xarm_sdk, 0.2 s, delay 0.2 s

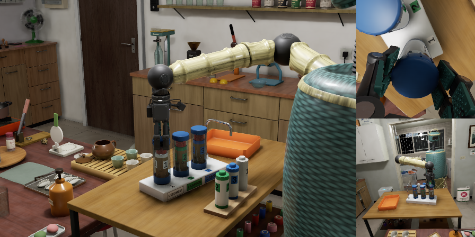R 715 70 1083, 0 0 -100, -77 63 0, 60. Base. Camera -454 936 1616, 74 -60 -29, -63 -78 -1
arm.set_servo_cartesian([714.7, 69.8, 1083.4, 179.9, -0.1, -129.4])
arm.set_gripper_position(455)
base.move(0.0, 0.0, 0.0)

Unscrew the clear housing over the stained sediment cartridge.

arm.set_servo_cartesian([714.5, 68.6, 1083.1, 179.9, -0.1, -129.4])
arm.set_gripper_position(569)
base.move(-0.1, 0.0, 0.0)
